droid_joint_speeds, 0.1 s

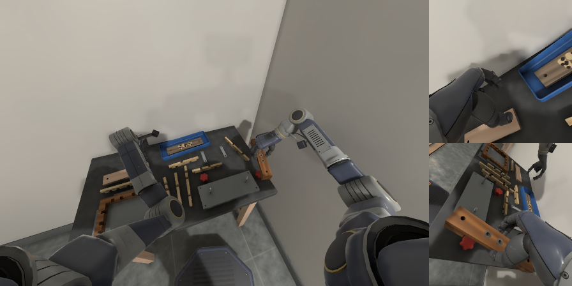R joints 50 63 -68 65 92 -90 -80, 515 -255 122, 0 0 -100, 0 100 0, 34, tips 16 21 124, 24 70 126, 7 70 125, -10 43 56, -22 42 51. L joints -19 40 47 82 -22 -73 -12, 597 313 102, 0 0 -100, -94 -33 0, 57, tips 15 -11 124, 24 -83 126, 7 -83 125, -10 -40 66, -21 -39 59. Torso joints 613. Base. Camera 114 -7 673, 67 -4 -74, -7 -100 0

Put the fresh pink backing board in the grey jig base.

[0.00, 0.00, 0.00, 0.00, 0.00, 0.00, 0.00, 0.80, 0.000, 0.000, 0.000, 0.000, 0.000, 0.000, 0.000, 0.000, 0.000, 0.000, 0.000, 0.000, 0.000, 0.000, 0.000, 0.51, -0.12, 0.12, 0.21, 0.46, -0.19, -0.70, 0.40, 0.000, 0.000, 0.000, 0.000, 0.000, 0.000, 0.000, 0.000, 0.000, 0.000, 0.000, 0.000, 0.000, 0.000, 0.000, 0.000, 0.000, 0.000, 0.00]
